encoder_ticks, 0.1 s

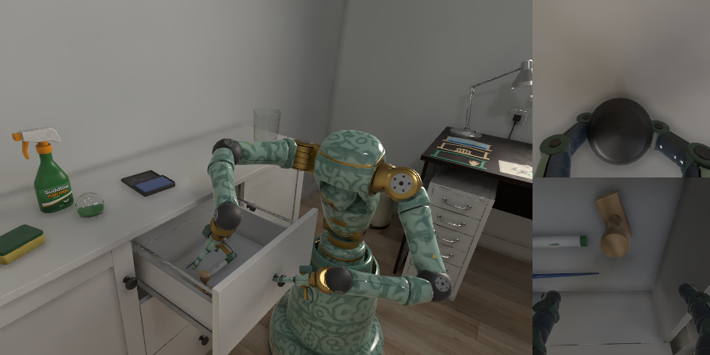R joints 116 32 -115 85 85 -90 48, 507 -199 135, 3 -41 -91, 100 7 0, 78, tips 0 -46 97, 0 43 98. L joints 43 39 -54 113 -99 35 18, 402 -32 82, 22 -91 -36, 85 -1 53, 10, tips 0 13 94, 0 -8 95. Torso joints 137. Camera 1026 327 730, -75 -50 -43, -58 81 6
3373,2414,739,3018,3017,1018,2589,78,0,-46,97,0,43,98,2543,2493,1434,3334,922,2441,2249,10,0,13,94,0,-8,95,137

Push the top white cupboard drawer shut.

3439,2422,773,3020,3059,945,2558,83,0,-50,97,0,49,96,2538,2496,1436,3338,920,2435,2253,0,0,-13,77,0,27,65,137
